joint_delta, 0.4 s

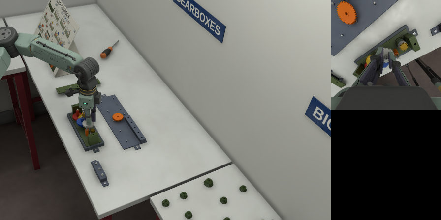R joints -32 105 82 114 -107 -91 -25, 615 -201 878, 0 0 -100, -85 -53 0, 12. Torso joints 592. Base. Camera -121 -1043 1921, 63 41 -66, 61 -78 9

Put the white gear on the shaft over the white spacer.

R500500500500500499500515 B500500500
